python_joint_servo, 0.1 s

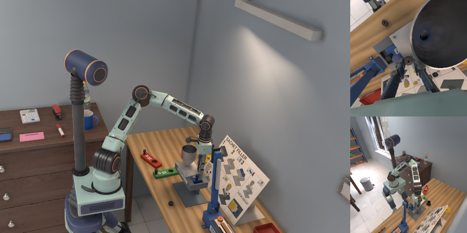R joints -48 47 -75 98 47 73 -26, 523 -18 962, 1 -1 -100, 21 98 -1, 26. Torso joints 302. Base. Camera -209 -1370 2099, 33 81 -48, 94 -33 9
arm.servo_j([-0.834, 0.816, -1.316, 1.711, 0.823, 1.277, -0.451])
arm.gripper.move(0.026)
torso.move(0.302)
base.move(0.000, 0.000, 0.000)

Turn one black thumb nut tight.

arm.servo_j([-0.856, 0.896, -1.402, 1.715, 0.908, 1.338, -0.034])
arm.gripper.move(0.015)
